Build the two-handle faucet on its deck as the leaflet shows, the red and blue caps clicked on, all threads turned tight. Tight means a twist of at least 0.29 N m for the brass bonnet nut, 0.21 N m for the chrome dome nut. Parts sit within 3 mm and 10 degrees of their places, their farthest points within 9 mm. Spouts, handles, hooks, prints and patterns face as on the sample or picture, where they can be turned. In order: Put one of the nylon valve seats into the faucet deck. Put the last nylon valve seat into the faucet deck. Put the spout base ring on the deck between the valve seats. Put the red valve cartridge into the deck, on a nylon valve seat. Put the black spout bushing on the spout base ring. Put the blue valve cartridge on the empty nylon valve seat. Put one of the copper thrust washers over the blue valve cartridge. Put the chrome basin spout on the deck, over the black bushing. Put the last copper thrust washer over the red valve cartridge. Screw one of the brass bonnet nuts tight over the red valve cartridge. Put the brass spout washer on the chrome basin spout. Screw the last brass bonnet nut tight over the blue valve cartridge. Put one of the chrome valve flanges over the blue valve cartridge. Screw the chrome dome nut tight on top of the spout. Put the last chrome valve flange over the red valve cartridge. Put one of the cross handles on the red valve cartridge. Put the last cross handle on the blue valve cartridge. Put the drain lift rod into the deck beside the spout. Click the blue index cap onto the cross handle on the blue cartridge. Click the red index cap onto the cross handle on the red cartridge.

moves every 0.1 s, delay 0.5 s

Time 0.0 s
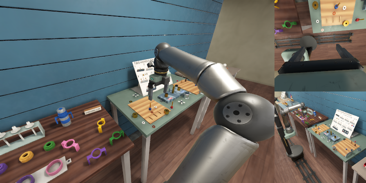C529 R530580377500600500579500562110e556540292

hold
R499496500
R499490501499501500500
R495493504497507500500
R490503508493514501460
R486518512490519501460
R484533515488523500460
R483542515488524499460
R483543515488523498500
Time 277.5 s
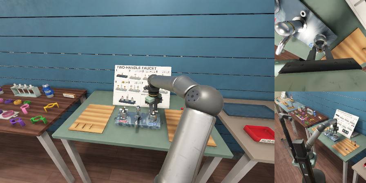C529 R529626397505600493579500561029e550547317

R500511500
R499503500498500501512e499499500
R499501500e498499500
hold
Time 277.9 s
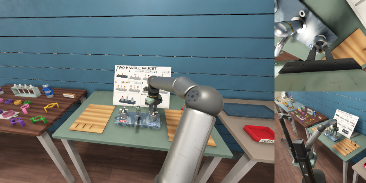C529 R529627398506600494579499561029e550547317

hold
R500499500
hold
hold
hold
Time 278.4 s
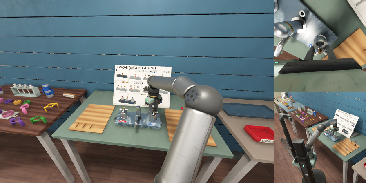C529 R529627397505600493579501561041e550547317

R500493500
R502484500
R508473503501501501500
R516467506502502501500
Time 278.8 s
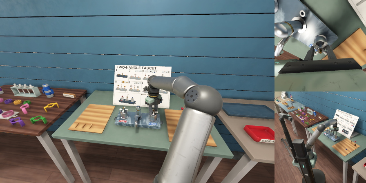C529 R529627397505600492579501561041e550547317

R530474511503503501500
R541485515504504502487
R547492517504505503500e514509502
R547493516504506502500
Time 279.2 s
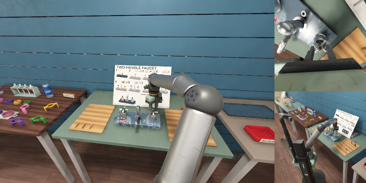C529 R530620398504600493580501561041e549546315

R547493517504506502500
R548493517504506502500
R547494517504505502500
R546494517505505502500
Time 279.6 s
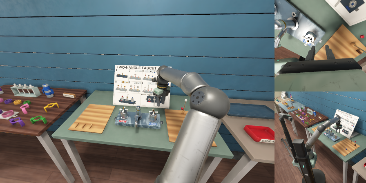C529 R546612403501600498583500556028e554548314

R546493517504506503500
R546493517504506503500
R540498515504504502500
R533501512503503501500
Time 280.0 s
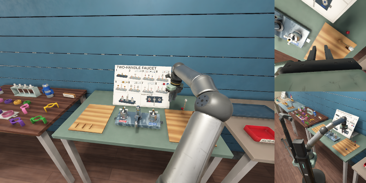C529 R567608411497600504588500548028e561555318

R521505508502503501500
R510508505
R503504501
hold
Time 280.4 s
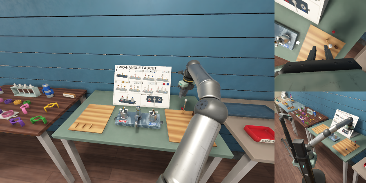C529 R587606418494599511591501541028e566566326

hold
hold
R500507499
R500513499
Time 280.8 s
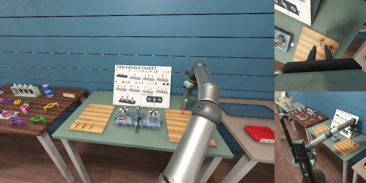C529 R593608420493599513592502539028e567571330

R500518499
R500519500
R500515500
R500510500
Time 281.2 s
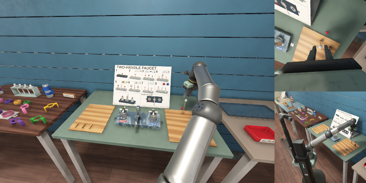C529 R593609420493599512592502539028e568570329

R500505500
hold
hold
R500500499500500500472
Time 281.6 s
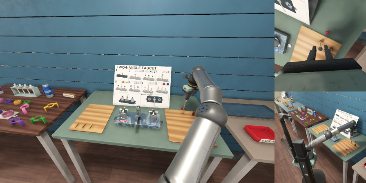C529 R592617420493599512592502539028e570571326

hold
hold
hold
hold
